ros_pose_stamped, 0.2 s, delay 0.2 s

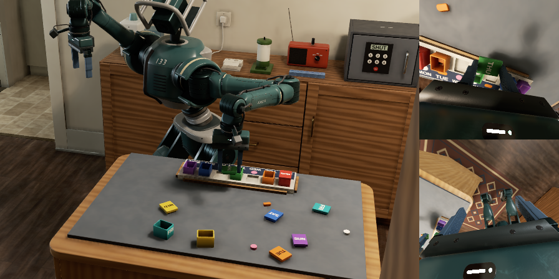R 415 31 296, 0 0 -100, 0 -100 0, 110. L 160 571 91, 0 0 -100, 80 -60 0, 47. Base. Camera 1060 1808 905, -50 -75 -43, -84 54 3
right_pose: {position: {x: 0.4154, y: 0.0311, z: 0.2959}, orientation: {x: -1.000, y: 0.000, z: 0.000, w: 0.000}}
right_gripper: {position: 0.1100}
left_pose: {position: {x: 0.1596, y: 0.5713, z: 0.0914}, orientation: {x: -0.894, y: -0.448, z: -0.001, w: 0.001}}
left_gripper: {position: 0.0468}
base: {forward: 0.0000, left: 0.0000, turn_left: 0.000}

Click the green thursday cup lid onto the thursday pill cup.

left_pose: {position: {x: 0.1312, y: 0.5547, z: 0.0912}, orientation: {x: -0.662, y: -0.750, z: 0.001, w: -0.003}}
left_gripper: {position: 0.0387}
base: {forward: -0.0002, left: 0.0001, turn_left: 0.000}
